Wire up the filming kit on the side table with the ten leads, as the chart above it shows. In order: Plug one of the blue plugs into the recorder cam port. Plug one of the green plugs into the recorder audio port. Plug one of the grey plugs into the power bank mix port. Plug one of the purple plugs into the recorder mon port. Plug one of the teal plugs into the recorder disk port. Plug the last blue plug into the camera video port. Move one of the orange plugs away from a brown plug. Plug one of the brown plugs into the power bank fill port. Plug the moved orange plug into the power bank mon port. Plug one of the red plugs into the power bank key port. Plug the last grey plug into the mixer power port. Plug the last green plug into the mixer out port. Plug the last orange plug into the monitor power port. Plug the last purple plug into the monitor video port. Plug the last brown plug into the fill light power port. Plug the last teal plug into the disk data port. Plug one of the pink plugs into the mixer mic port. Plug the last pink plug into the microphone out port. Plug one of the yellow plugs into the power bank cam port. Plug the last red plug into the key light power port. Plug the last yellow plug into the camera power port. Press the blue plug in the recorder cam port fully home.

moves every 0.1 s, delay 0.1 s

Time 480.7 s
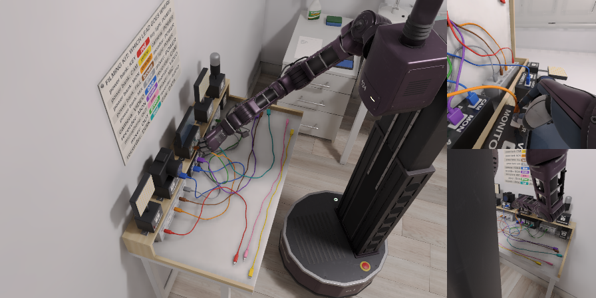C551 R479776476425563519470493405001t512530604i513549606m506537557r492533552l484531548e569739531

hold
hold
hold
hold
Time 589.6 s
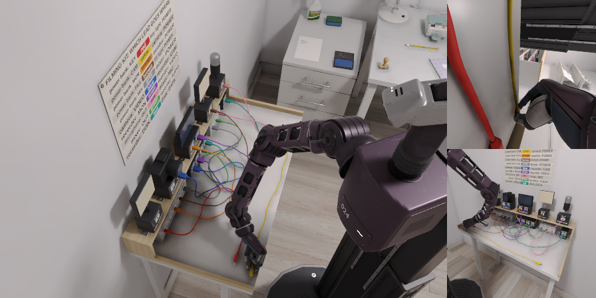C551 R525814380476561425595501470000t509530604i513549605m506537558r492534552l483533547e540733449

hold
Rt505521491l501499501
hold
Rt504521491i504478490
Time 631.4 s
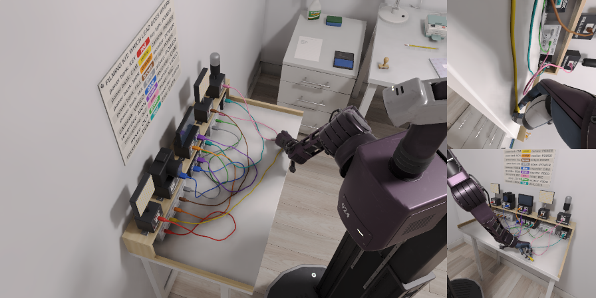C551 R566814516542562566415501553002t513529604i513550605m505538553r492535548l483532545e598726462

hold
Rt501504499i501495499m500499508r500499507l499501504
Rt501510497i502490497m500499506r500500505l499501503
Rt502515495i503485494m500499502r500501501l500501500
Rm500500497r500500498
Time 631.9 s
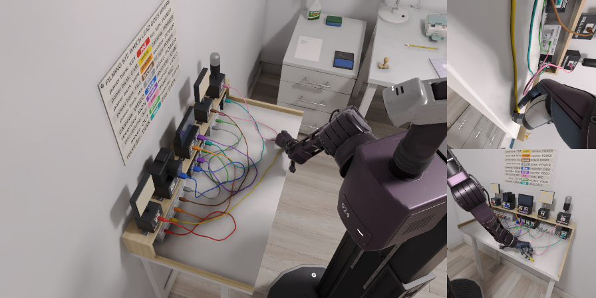C551 R566814516542562566415501553002t513529604i514550606m505537559r492534553l482533548e598726462

Rr500500498
Rt502516494i502484493m500500497r500500498l501501498
R499500498t502519493i502481492r500500498
Rt502518494i502483493m500500498r500500498l500500498
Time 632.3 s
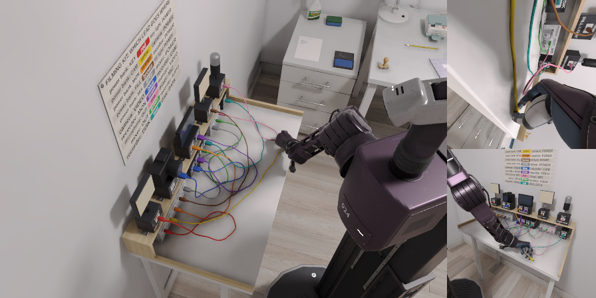C551 R566814516542561566415501553001t513529604i514549605m505537555r492534550l482533546e598726462

Rt502516494i501484493m500501498r500500498l500500498
Rt504517493i499482492l501498501
hold
Ri502483493
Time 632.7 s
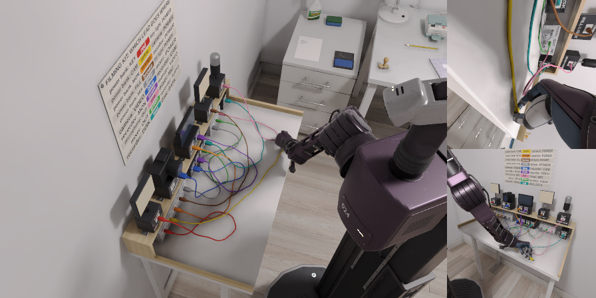C551 R566813516542561567415501553001t511530604i515549605m505538553r492534548l483532545e598726462

hold
hold
hold
hold
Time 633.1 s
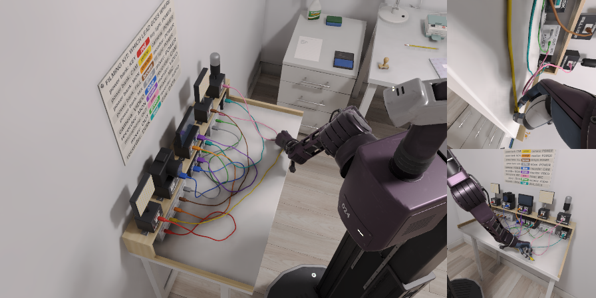C551 R566813516543561567415501553001t511530604i516549605m505538553r492534548l483532545e598726462

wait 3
R499496499
R498491497499499500500
R491481490500496500500
R481475480500492500500
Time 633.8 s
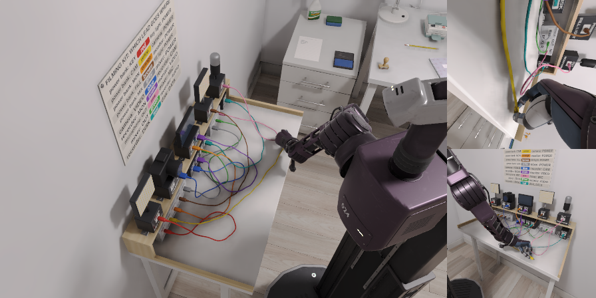C551 R565810515541562567414501551001t511530604i517549606m505538553r492534548l483532545e600723463

R469472469500487500500e504480513
R461474460500482500500e499483513
R457476455500478500500e496485511
R457477455501475500500e493488510
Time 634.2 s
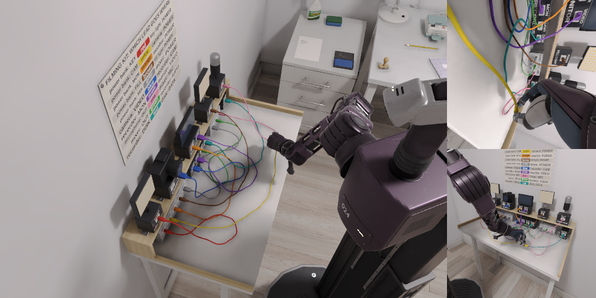C551 R550799500525562574405501530001t511530604i517549606m505538553r492534548l483532545e601716468

R456478454501472500500e489487512
R457480455500470500500
R457481455500469500500
R456482455500467500500
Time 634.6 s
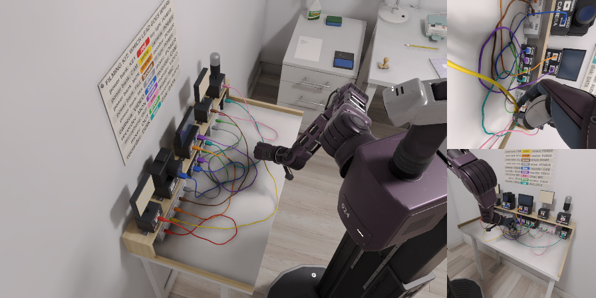C551 R532791482493562578401501490001t511530604i517549606m505538553r492534548l483532545e596711473

R456482455500467500500e471485515
R456483456500467500500e465484515
R454482455500467500500
R454482456500467500500
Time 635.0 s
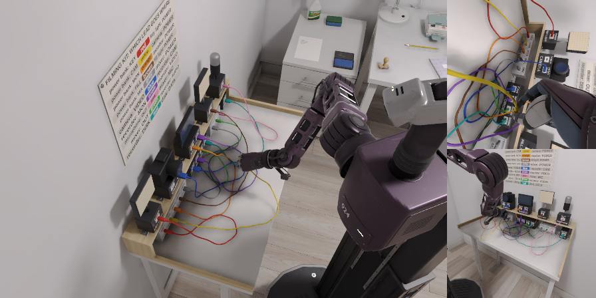C551 R513784464459561567416502447001t511530604i517549606m505538553r492534548l483532545e583705478

R454481456500468500500
R455481457500471500500e454484505
R455480457500473500500e452484502
R454481457500475500500e452486498
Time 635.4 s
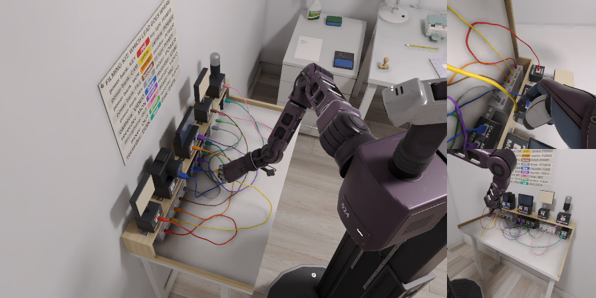C551 R494776445435561545445502417001t511530604i517549606m505538553r492534548l483532545e565699481

R453482460500478500500
R454484466500482500500
R461490479500489500500
R469496491499494500500
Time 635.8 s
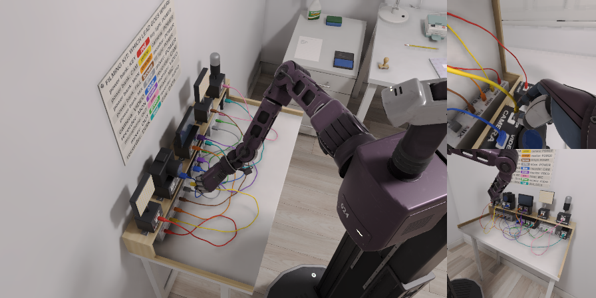C551 R476770432426561527467502406001t511530604i517549606m505538553r492534548l483532545e550697478

R481499498
R491500500
R497500499
hold
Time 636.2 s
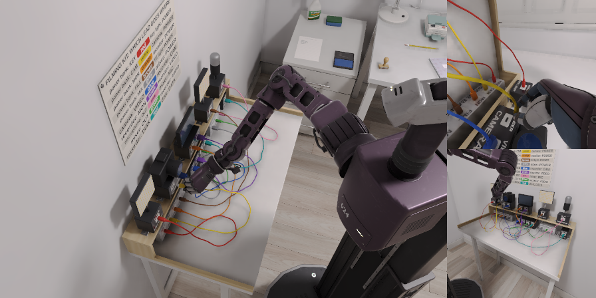C551 R471770431425562525469501405001t511530604i517549606m505538553r492534548l483532545e549699477

hold
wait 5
R501500499
hold
hold
